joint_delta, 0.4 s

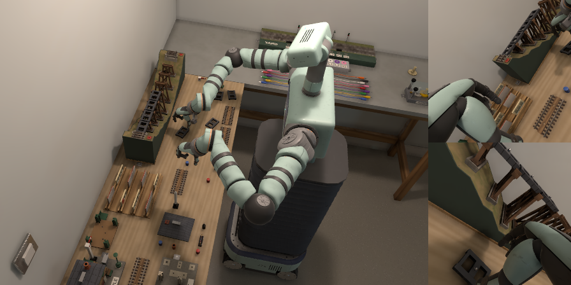R joints 73 33 -77 95 70 -105 132, 523 -60 67, 0 0 -100, 95 -31 0, 39, tips 13 4 105, 13 74 105, 5 37 63. L joints 55 90 -42 131 92 -75 69, 428 262 231, 0 0 -100, -97 26 0, 39, tips 13 -4 104, 13 -74 105, 5 -36 62. Torso joints 295. Base. Camera 248 1134 1394, 6 -64 -76, -98 -18 7

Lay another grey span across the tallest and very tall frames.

R472485485478453531496499t500500500i500500500m500500500 Lt500500500i500500500m500500500 B500500500
